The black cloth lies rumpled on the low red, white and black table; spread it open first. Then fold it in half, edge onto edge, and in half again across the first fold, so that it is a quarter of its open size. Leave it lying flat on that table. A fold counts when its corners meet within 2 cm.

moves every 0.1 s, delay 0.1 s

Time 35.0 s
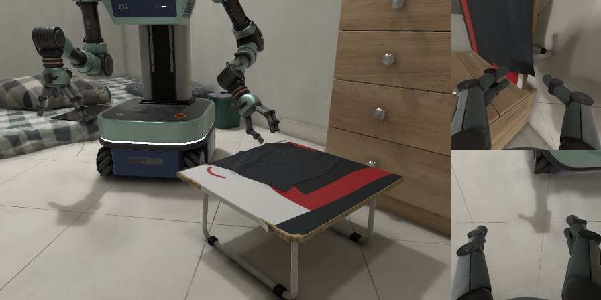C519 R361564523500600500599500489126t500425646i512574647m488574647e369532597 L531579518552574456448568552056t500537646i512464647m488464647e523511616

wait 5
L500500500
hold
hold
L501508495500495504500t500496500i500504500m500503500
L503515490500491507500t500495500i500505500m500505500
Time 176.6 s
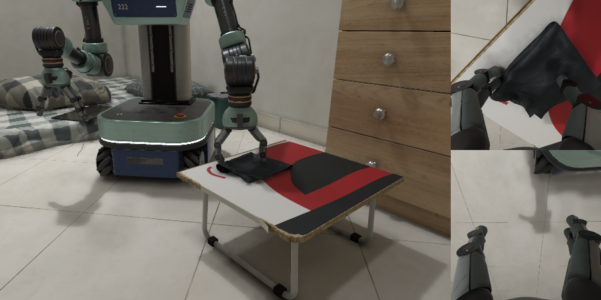C519 R361564523500600500599500489126t500425646i512574647m488574647e369532598 L507582463502600501600498498094t500561645i512450646m488450646e507523541

hold
L500501501
hold
L500501501500500499500i500491500m500492500
hold
Li500491500
Li500493500m500493500
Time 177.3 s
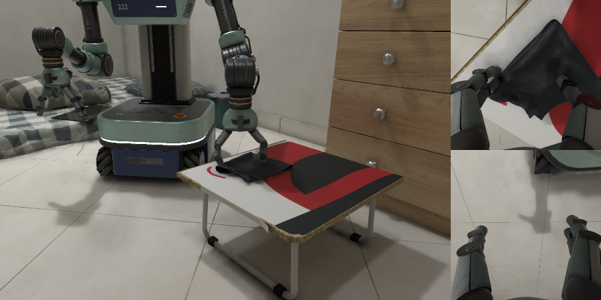C519 R361564523500600500599500489126t500425646i512574647m488574647e369532598 L507582462502600501600498497099t500561645i512443647m488446646e507523541

Li500494500m500494501
Lm500494501
Lm500494500
Lm500494500
hold
Lt500499500
hold
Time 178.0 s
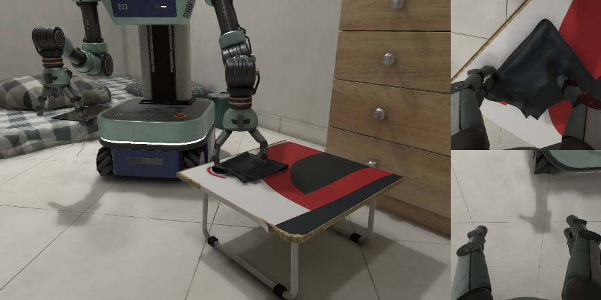C519 R361564523500600500599500489126t500425646i512574647m488574647e369532597 L507582462502600501600498497106t500560645i512436647m488438647e507523541

hold
L500502501500500501500
L500503501500500502500
L500503501501500502500
L499502501
hold
L499502501500500500500
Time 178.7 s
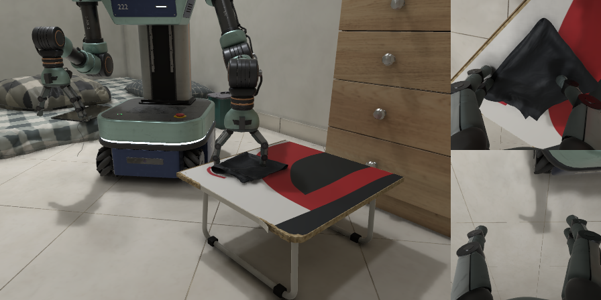C519 R361564523500600500599500489126t500425646i512574647m488574647e369532598 L508582462500600501600500497106t500560645i512436647m488437647e508522541

Lt500502502
Lt500500503
Lt500501502
Lt500504501
Lt500506500
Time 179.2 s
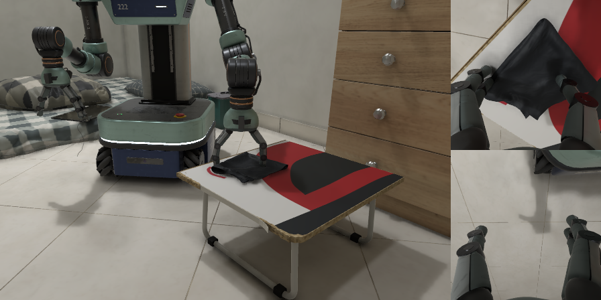C519 R361564523500600500599500489126t500425646i512574647m488574647e369532598 L507582462501600501600499498107t500560648i512436647m488436647e507522541

Lt500507500
Lt500507499
Lt500507499
Lt500508498
hold
hold
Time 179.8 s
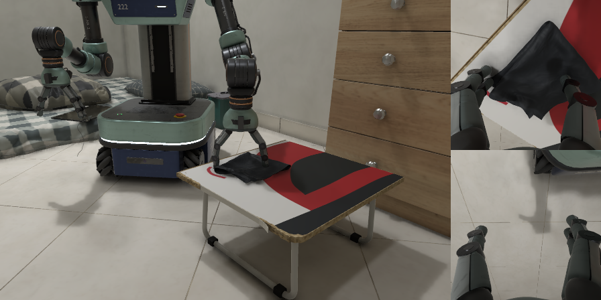C519 R361564523500600500599500489126t500425646i512574647m488574647e369532597 L507582462501600501600499497116t500570647i512436647m488436647e507522541

hold
hold
L500500502
L500488502499500498500
L500476499497500495500
L500474487495500492500
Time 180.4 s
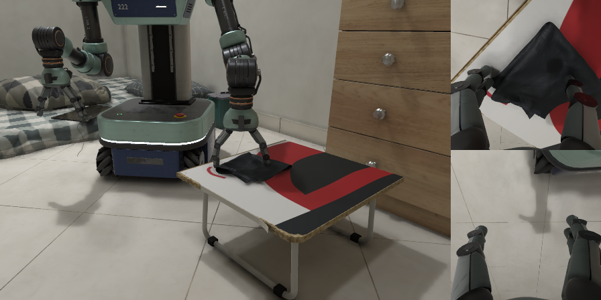C519 R361564523500600500599500489126t500425646i512574647m488574647e369532597 L508579462502600500600498497119t500573646i512436647m488436647e508523542

L502482477495500491500
L502489472495500492500
L502493473495500492500
L502503483
L501512493498500498500
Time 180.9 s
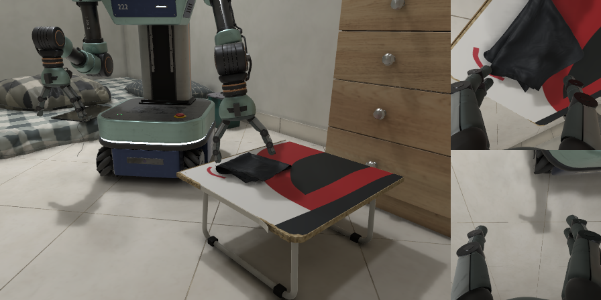C519 R361564523500600500599500489126t500425646i512574647m488574647e369532598 L509572450517598491599483498120t500573646i512436647m488436647e501520534

L501517498
L500517500
L500511500
hold
L497502503
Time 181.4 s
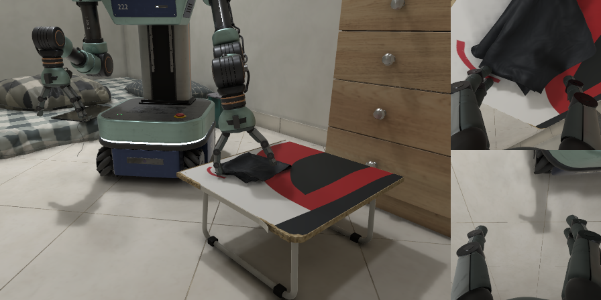C519 R361564523500600500599500489126t500425646i512574647m488574647e369532598 L509579449517598490598483498120t500573646i512436647m488436647e500520534

L494502505
L492502507
L492502508
L493502509
L494502509
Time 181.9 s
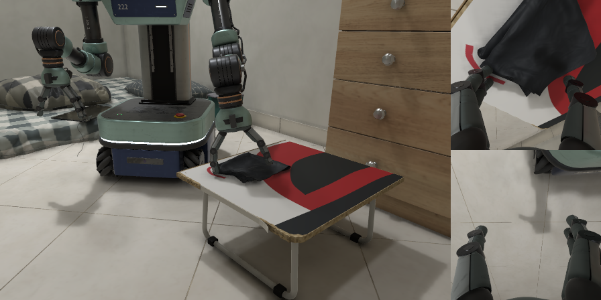C519 R361564523500600500599500489126t500425646i512574647m488574647e369532598 L506579451517598490599483498119t500573646i512438647m488436647e499522537

L497501507
hold
hold
hold
L500488502
L500477502
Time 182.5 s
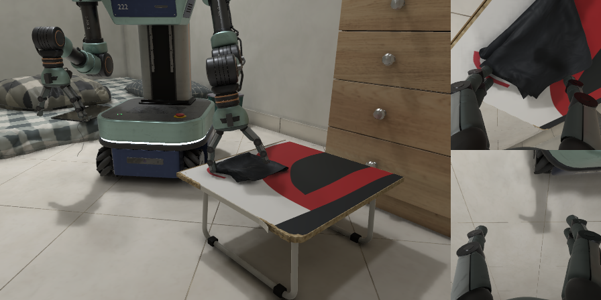C519 R361564523500600500599500489126t500425646i512574647m488574647e369532597 L505579453517598490599483498119t500573646i512437647m488436647e499523538

L500480500
L500491500
hold
hold
hold
L497499498502507501500t500495500i500504500m500504500
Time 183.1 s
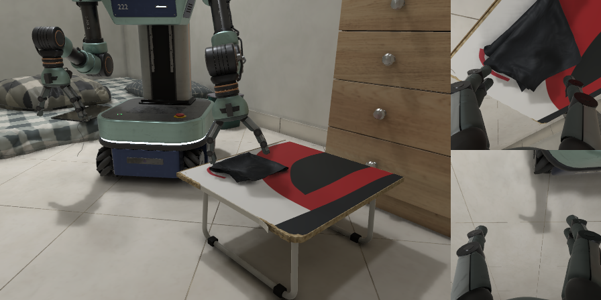C519 R361564523500600500599500489126t500425646i512574647m488574647e369532598 L505573453517598490598482498120t500573646i512436647m488436647e499523538

L495499495503513502500t500487500i500512500m500512500
L493499494504516503500t500487500
L493500495504516504500t500489500i500511500m500511500
L494500495504516504500t500492500i500510500m500510500
L494500494504516503500t500494500i500505500m500505500
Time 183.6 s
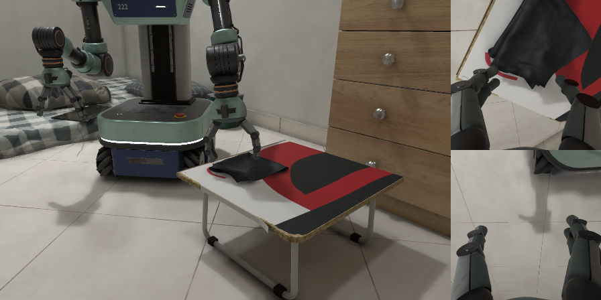C519 R361564523500600500599500489126t500425646i512574647m488574647e369532598 L502573451510599493596488474092t500558646i512449647m488449647e499521534

L493500494504515503500t500493499i500504500m500505500
L493499494503515504500t500491499i500502500m500502500
L494499495503516504500t500499500i500504500m500503500
L494499495504516503500t500492500i500510499m500510499
L493500494504515503500t500497500i500501500m500501500
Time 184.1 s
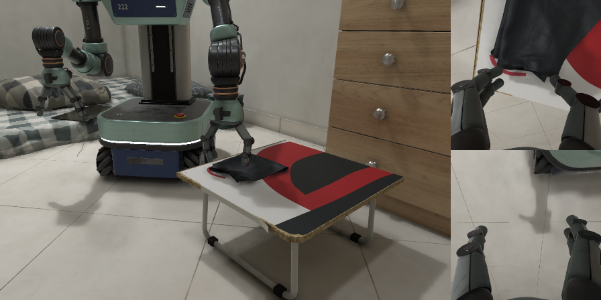C519 R361564523500600500599500489126t500425646i512574647m488574647e369532598 L498574447502600499583497444075t500549646i512457647m488457647e497517527

L493500495503514503500t500491500i500504500m500505500
L496499497502509502500t500500499i500495500m500495500
Lt500501500
Li500496500m500496500
hold
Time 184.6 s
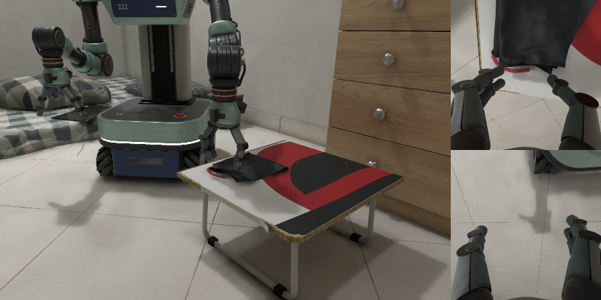C519 R361564523500600500599500489126t500425646i512574647m488574647e369532598 L496574446499600502575502434073t500546645i512455646m488455647e496514524

hold
hold
L500508501
L500516501
L499517501500501500500
L500513500
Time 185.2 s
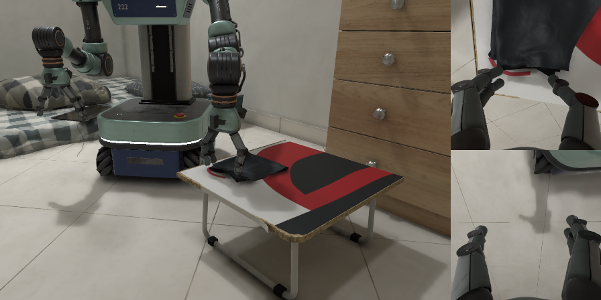C519 R361564523500600500599500489126t500425646i512574647m488574647e369532598 L496579446500600502575502434074t500546646i512455647m488455647e496514524

L500510500
L500508500
hold
L499502501
hold
hold
